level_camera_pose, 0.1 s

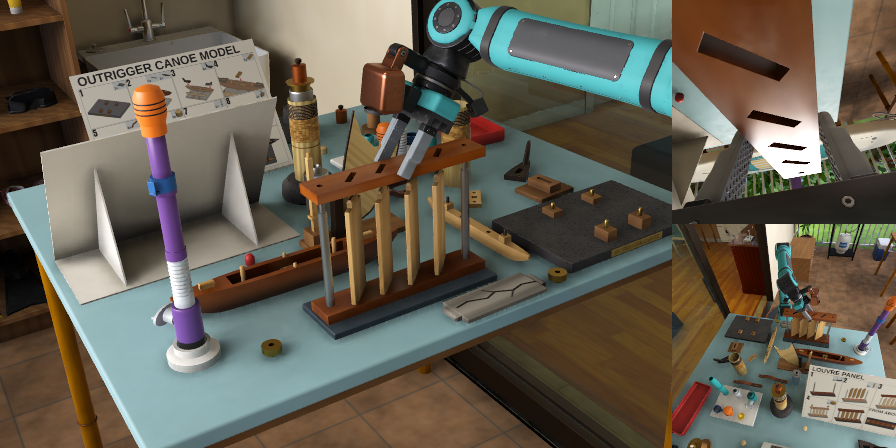R 53 492 1207, -50 82 -28, 48 0 -88, 56. Camera 724, -3 44 90, 100 7 0
R513623552450582472548500412056

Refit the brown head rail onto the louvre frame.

R513625552450582472548500412046
